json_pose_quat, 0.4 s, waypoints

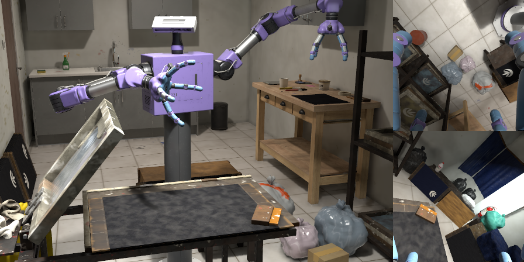R 562 -185 468, 76 62 -20, 64 -77 -1, 195, tips 0 -133 163, 133 0 164, 0 133 164, -133 0 164. L 432 662 578, 0 0 -100, 0 -100 0, 195, tips 0 110 179, 110 0 179, 0 -110 179, -110 0 179. Camera 2273 -980 795, -87 42 -25, 44 90 -1
{"right": {"position": [0.562, -0.185, 0.468], "rotation": [0.215, -0.730, -0.260, -0.594], "gripper": 0.195, "thumb": [0.000, -0.133, 0.163], "index": [0.133, 0.000, 0.164], "middle": [0.000, 0.133, 0.164], "ring": [-0.133, 0.000, 0.164]}, "left": {"position": [0.432, 0.662, 0.578], "rotation": [0.000, 1.000, 0.000, 0.000], "gripper": 0.195, "thumb": [0.000, 0.110, 0.179], "index": [0.110, 0.000, 0.179], "middle": [0.000, -0.110, 0.179], "ring": [-0.110, 0.000, 0.179]}}

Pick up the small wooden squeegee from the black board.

{"right": {"position": [0.572, -0.133, 0.403], "rotation": [0.303, -0.704, -0.208, -0.608], "thumb": [0.000, -0.132, 0.162]}, "left": {"position": [0.433, 0.662, 0.578]}}
